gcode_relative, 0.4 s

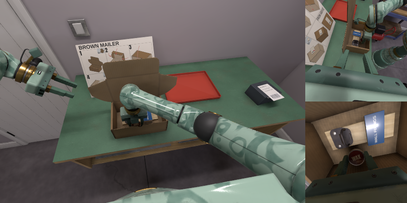R 441 19 49, -1 0 -100, 2 -100 0, 47. L 504 240 260, 0 -74 -67, -100 0 1, 44. Base. Camera 102 -11 635, 62 -10 -78, -15 -99 0

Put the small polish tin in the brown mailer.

T1 G91 G1 X0.3 Y-1.2 Z-26.6 A0.0 B0.0 C0.0 S37.3
